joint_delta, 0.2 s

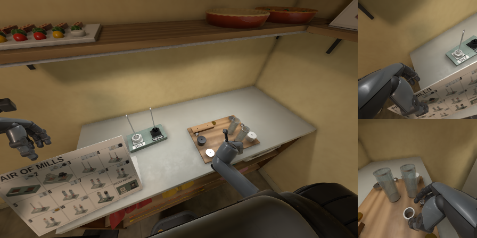R joints -24 30 -16 116 -27 -80 150, 410 -421 51, 63 -12 -77, -31 -94 -11, 23, tips 17 19 123, 26 74 125, 6 44 74, -13 40 66. L joints 57 115 -55 114 -79 72 -146, 433 356 337, -34 -9 -94, -90 -26 35, 59, tips 17 -9 124, 27 -85 125, 6 -85 125, -16 -85 121. Torso joints 773. Base. Head -16 47. Camera 126 -22 678, 66 -19 -73, -28 -96 0

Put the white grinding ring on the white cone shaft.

R519495500468505515504501t501500500i500501500m500500501r500500501 L500501500501501499499501t500500500i500500500m500500500r500500500 B500500500
